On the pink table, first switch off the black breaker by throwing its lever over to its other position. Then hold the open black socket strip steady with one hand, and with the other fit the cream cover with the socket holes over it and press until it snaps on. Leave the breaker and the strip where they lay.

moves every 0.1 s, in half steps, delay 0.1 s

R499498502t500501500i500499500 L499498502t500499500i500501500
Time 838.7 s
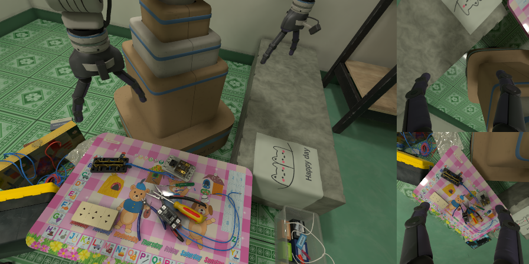C550 R459582334500600500585500553126t500426646i500574647e415489317 L583582412500600500415500447126t500575646i500426647e557543472

R505494493498488499500t500512500i500488500 L494494491498502499500t500488500i500512500
R516486482495470497500 L483490476494502498500i500512500
R529480467492452494500t500510499i500490499 L470484456491504496500t500489500i500511500
R533476457489438492500t500507499i500490499 L457480440488506496500t500493500i500511500
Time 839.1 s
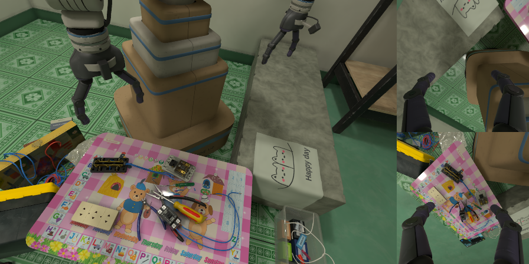C550 R461581331502600498577500564109t500437646i500562647e415489317 L580581409501600498415500448109t500563646i500437647e558543471

R537474452486430492500t500506500i500489500 L452476429486506495500t500494500i500511500
R538472451485428494500t500506500i500488500 L449474427486506495500t500495500i500511500
R539472452482426494500t500506500i500488500 L447474426486508495500t500495500i500511500
R538472451482428494500t500507500i500488500e505480496 L447474426486508495500t500493500i500504500
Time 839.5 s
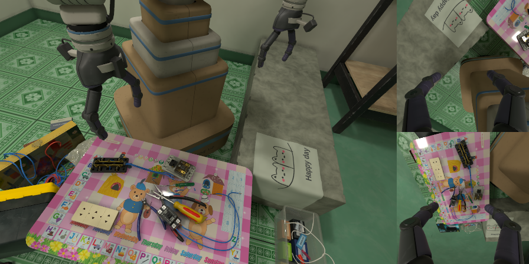C550 R469576321509599492537504593089t500445646i500550647e415485316 L571577394505599489412500452089t500556646i500450647e560544464

R539472449481428496500t500508500i500495500e506478495 L447474426486508495500t500492500i500504500
R539472449477428498500t500508500i500495500 L449474424483506496500t500492500i500503500
R539472452476428500500t500508500i500497500 L447474426483506496500t500499500i500509499
R537472452474430501500t500503500i500499500 L447474426485508494500t500486499i500529495
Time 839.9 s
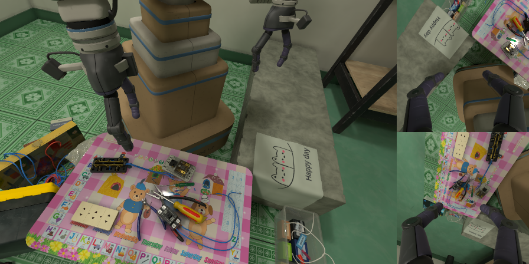C550 R478571310518597484487518597071t500454646i500541647e416481315 L560572377509597479410499456075t500547646i500455647e563544452

R538472451474432501500t500507500i500483498 L449474427486508495500t500499500i500499500
R537474452473432503500t500504500i500499500 L451476431486506495500t500498500i500498501
R535476458475438504500t500513498i500483497 L459478441488506496500t500505500i500485502
R529478467478450504500t500501500i500507501 L468482455491504496500
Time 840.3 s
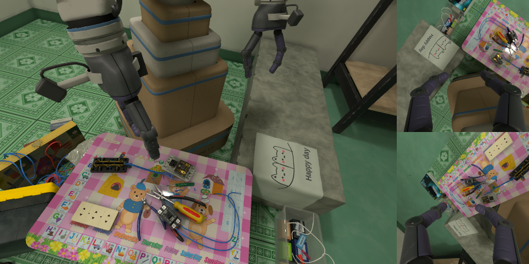C550 R486566299525594478443533575056t500461646i500533646e418479314 L550567362513595470408500461064t500543646i500463647e564541439

R518484478484468501500t500498501 L480488473494504498500
R507492493493486500500t500494501 L491494489
hold
R500496503t500499500
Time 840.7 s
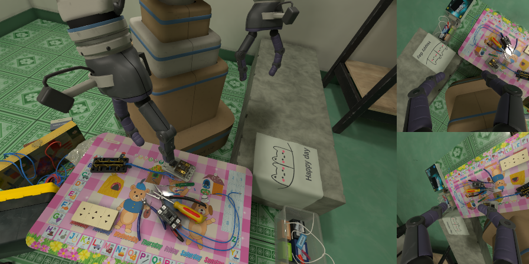C550 R489564295529593476429538559061t500461646i500538647e419478314 L547566357514593467407501463071t500545646i500456647e563539433

hold
hold
hold
R500494503 L502496504
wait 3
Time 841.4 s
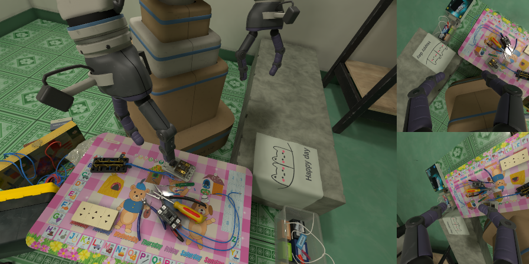C550 R489563295529592475429538560062t500460646i500539647e418478314 L547565357513593467407500463072t500545646i500456647e563539433

R500498503 L500498503
R499502504 L500502503
R499512504e501520498 L500512503e502514497
R500522503e500536497 L500522503e505526493
R500530503e500550497 L500532503e505536493
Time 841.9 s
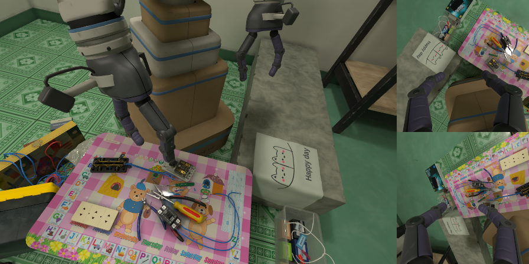C550 R489565295529592475429538560062t500460646i500539647e418479314 L547567357513593467407500463072t500545646i500456647e563540433

R500536503e500556497 L499536502e506538495
R500546503e500562497 L499546502e508542496
R499552502e501564498 L500552503e508544499
R499550502e500562497 L500550503502500501500e507546497
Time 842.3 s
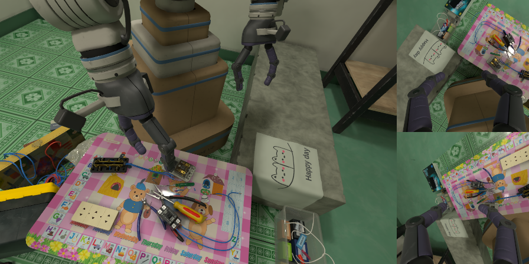C550 R489573296529593476429538560062t500460646i500539647e418490313 L547575357513593467407500463072t500545646i500456647e565548433

R499546502500500500500e501560496 L500546503e506546495
R502540501e501556496 L499542502e505546493
R500540503e501554496 L500542503e506546495
R500542503e501556496 L500542503e506546495
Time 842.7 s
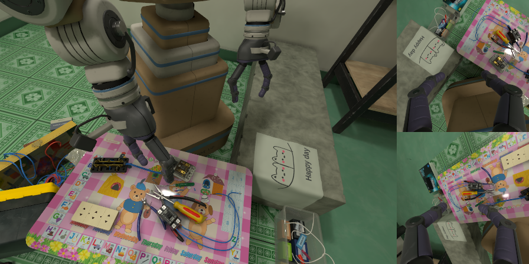C550 R489583296529593476429537560062t500460646i500539647e417503313 L547585357513594468407500463072t500545646i500456647e567557432

R500542503e501556496 L500544503e505546496
R500540503e503552495 L500542500e505544493
R500538503e502552494 L500540500e505544493
R500540500e502552494 L502540501e505544493
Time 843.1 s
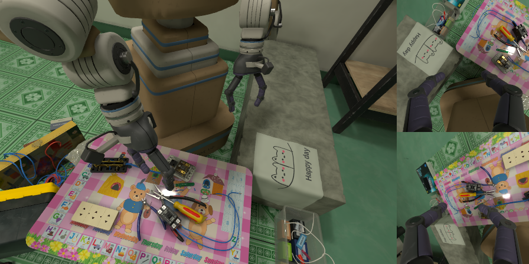C550 R489594296529593476429538560062t500460646i500539647e417514312 L547595357513594468407500463072t500545646i500456647e568567431

R499542502e502554494 L500540503e505546493
R499542502e502556494 L499542502e505546493
R500538503500500500500e502552494 L499538502e506544492
R500542503e503554495 L500542503e506546495
